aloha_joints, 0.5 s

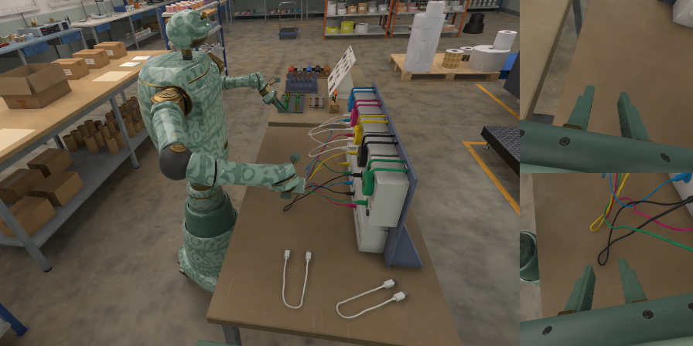R joints 86 68 -99 89 150 -71 -62, 463 -305 1025, 5 66 -75, 100 -7 0, 32. L joints -34 52 28 139 62 -76 48, 361 405 1016, 66 0 -75, 1 -100 0, 32. Torso joints 409. Base. Camera 525 -1101 1674, -17 80 -58, 98 17 -5
[-0.587, 0.904, 0.487, 2.425, 1.086, -1.330, 0.844, 0.29, 1.498, 1.187, -1.729, 1.557, 2.616, -1.242, -1.085, 0.29, 0.409, 0.000, 0.000, 0.000]

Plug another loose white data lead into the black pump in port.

[-0.586, 0.904, 0.486, 2.425, 1.085, -1.332, 0.846, 0.29, 1.498, 1.187, -1.729, 1.556, 2.618, -1.242, -1.086, 0.29, 0.409, 0.004, -0.101, -0.003]
